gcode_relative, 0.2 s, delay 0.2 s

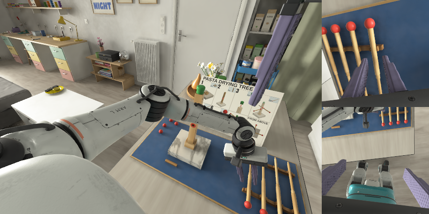R 372 22 509, 0 0 -100, 0 -100 0, 128. L 583 24 61, 13 -35 -93, -25 89 -38, 32. Base. Head 45 36. Camera 132 62 627, 57 57 -59, 71 -71 0

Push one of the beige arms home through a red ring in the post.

T2 G91 G1 X1.5 Y-3.4 Z-9.0 A0.2 B-0.1 C0.0 S32.3
